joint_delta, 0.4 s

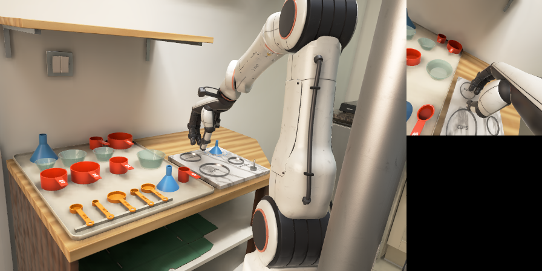R joints 41 2 113 20 35 -48, 542 -311 980, 6 3 -100, 93 -37 5, 27, tips 21 42 177, 34 90 178, 9 90 178, -14 57 94, -30 55 85. Torso joints 430. Base. Camera -110 490 1328, 60 -75 -30, -76 -64 9

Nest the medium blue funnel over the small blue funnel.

R425387616521523415500t500500500m500501500r500500500l500500500
